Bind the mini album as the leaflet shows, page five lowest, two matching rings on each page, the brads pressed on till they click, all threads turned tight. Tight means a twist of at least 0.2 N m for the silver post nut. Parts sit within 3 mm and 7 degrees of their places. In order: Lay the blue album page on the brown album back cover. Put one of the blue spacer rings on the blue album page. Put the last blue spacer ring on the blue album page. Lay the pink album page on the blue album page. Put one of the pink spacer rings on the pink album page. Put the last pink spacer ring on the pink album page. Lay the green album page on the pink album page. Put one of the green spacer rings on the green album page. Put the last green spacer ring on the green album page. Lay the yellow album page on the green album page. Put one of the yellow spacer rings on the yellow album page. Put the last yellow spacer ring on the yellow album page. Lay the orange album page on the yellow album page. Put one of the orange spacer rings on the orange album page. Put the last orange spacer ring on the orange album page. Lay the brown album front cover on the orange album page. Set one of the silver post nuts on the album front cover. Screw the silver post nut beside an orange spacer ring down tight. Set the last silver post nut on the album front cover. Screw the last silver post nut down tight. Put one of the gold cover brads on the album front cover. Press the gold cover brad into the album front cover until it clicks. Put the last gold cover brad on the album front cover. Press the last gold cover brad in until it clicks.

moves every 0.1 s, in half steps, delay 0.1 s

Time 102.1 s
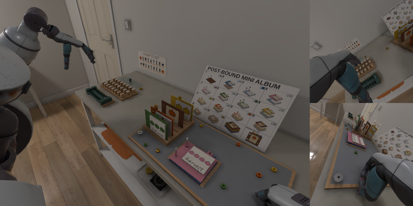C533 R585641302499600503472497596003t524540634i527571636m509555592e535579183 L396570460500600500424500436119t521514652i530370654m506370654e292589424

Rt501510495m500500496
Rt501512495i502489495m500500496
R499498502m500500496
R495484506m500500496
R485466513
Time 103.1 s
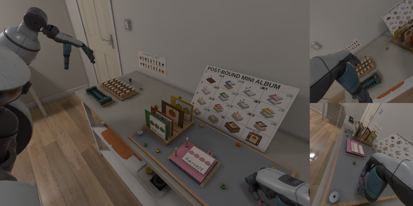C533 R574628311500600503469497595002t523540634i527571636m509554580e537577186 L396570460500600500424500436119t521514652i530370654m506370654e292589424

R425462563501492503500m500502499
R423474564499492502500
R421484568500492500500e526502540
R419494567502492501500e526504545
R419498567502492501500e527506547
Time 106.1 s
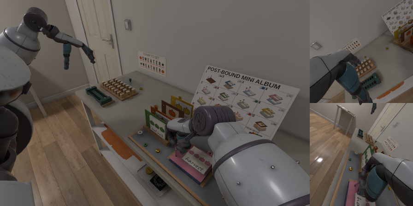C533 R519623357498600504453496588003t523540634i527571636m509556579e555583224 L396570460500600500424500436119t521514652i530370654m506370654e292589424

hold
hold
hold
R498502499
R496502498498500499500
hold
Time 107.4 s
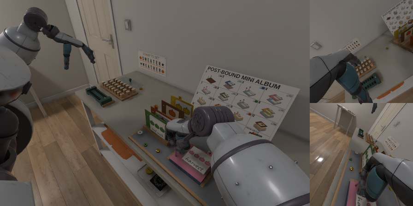C533 R518624357499600503453497588003t523540634i527571636m509556579e555583224 L396570460500600500424500436119t521514652i530370654m506370654e292589424

R500504500
hold
R498502499
R498502499
R501504498
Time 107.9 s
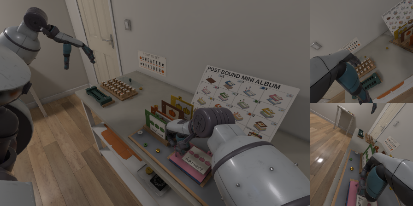C533 R518625357498600503453496588003t523540634i527571636m509556579e555583223 L396570460500600500424500436119t521514652i530370654m506370654e292589424

R501504498
hold
R499502502
hold
R500500500
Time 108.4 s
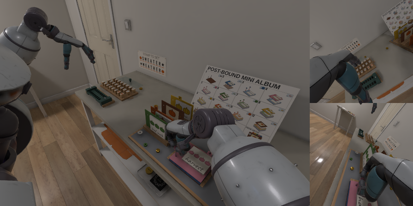C533 R518625357498600503453496588003t523540634i527571636m509556579e555584223 L396570460500600500424500436119t521514652i530370654m506370654e292589424

hold
hold
R500500500
R500504500
R500506500
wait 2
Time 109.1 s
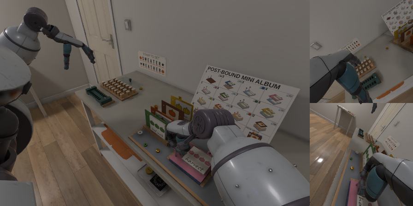C533 R519626357498600503453496588003t523540634i527571636m509556579e555584223 L396570460500600500424500436119t521514652i530370654m506370654e292589424

Rt503511495i502489493
hold
R500504500
R500516500
R498530499
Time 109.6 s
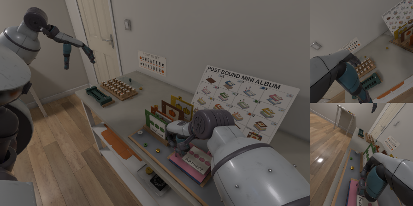C533 R519627357498600503453496588003t524540634i527571636m509556579e555585223 L396570460500600500424500436119t521514652i530370654m506370654e292589424

R498540499
R498544499
R500538500
R498526499
R498512499
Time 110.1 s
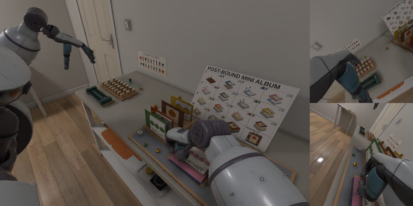C533 R519636357497600503453496588003t524540634i527571636m509556579e555588223 L396570460500600500424500436119t521514652i530370654m506370654e292589424

hold
hold
R500500500
hold
hold
hold
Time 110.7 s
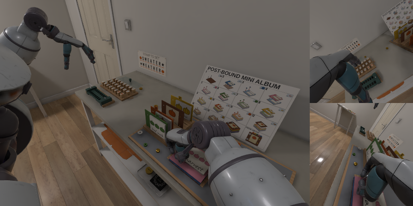C533 R518636357497600503453496588003t524540634i527571636m509556579e554589223 L396570460500600500424500436119t521514652i530370654m506370654e292589424

R500500500
hold
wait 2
R500500500500500500500t501510495i502491495
Rt501504498i501496498
Rt500499500i500501500
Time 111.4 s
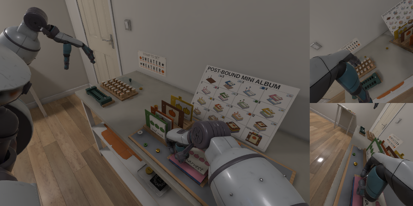C533 R519636357497600503453496588003t524540634i527571636m509556579e554589223 L396570460500600500424500436119t521514652i530370654m506370654e292589424

hold
Rt500499500
Rt500498500i500502500
Rt500497500i499503500
Rt500495500i499506500m500500503
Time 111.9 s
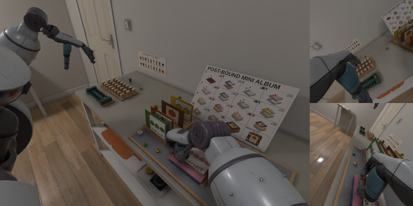C533 R519636357497600503453496588006t524538634i527573636m509556579e554589223 L396570460500600500424500436119t521514652i530370654m506370654e292589424

Rt500498500i499506500m500498506
Rt500501500m500498512
Rm500499509
Rt500502499m500500508
Rm500501509
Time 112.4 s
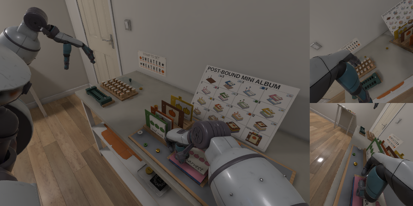C533 R518636357497600503453496588009t524537634i526579636m509554590e554589223 L396570460500600500424500436119t521514652i530370654m506370654e292589424

Rm500500505
Rm500500501
hold
R500488500m500500498
R500472500501500498500m500500498
R498454499
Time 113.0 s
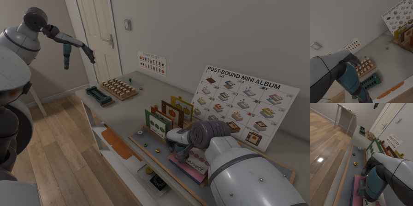C533 R519635357497600503453496588008t524538633i526579636m509554594e555588223 L396570460500600500424500436119t521514652i530370654m506370654e292589424

R498444499
R500448500
R500460500
R500478500
hold
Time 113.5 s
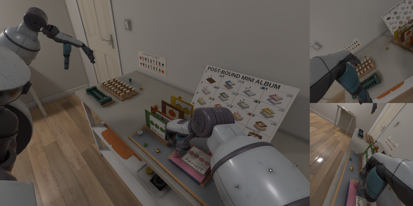C533 R518623357498600503453496588008t524538633i526579636m509554593e555584224 L396570460500600500424500436119t521514652i530370654m506370654e292589424

hold
hold
Rt500499501i500501501
Rt500494507i498509510
Rt500480518i496526518
Rt501460519i496537516
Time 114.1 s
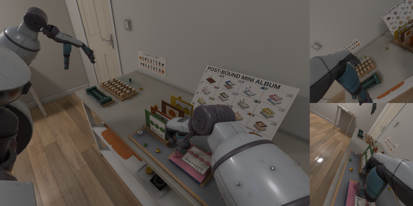C533 R518622357498600503453496588015t524534637i525585642m509554593e555584224 L396570460500600500424500436119t521514652i530370654m506370654e292589424

Rt498458511i498538506
Rt499470502i500522500
Rt497486498i500512498
Rt498494499
hold
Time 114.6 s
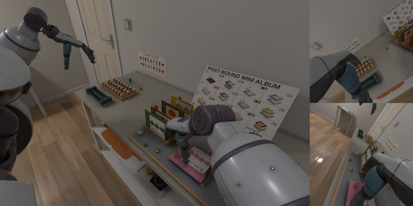C533 R518622357498600503453496588085t521487652i521629653m509554593e555584224 L396570460500600500424500436119t521514652i530370654m506370654e292589424

hold
hold
R499480502501504503500t500506501i500491502e501486498
R498458505499508506500t500510501i500488502
R496434509500514509500t500512501i500486501
R494424513501518512500t500511500i500489500
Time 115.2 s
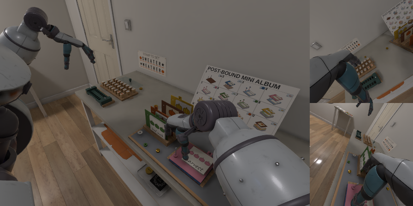C533 R518615358494600504458494591069t522496653i522617655m509554593e556581224 L396570460500600500424500436119t521514652i530370654m506370654e292589424

R495426515502522514500t500511500i500490500
R492438518501526518500t500511500i500490500e503478503
R492458518502528521500t500511500i500489500e501486498
R491478520502528521500t500511500i500489500e500494496
R494494519502530521500t500511500i500489500
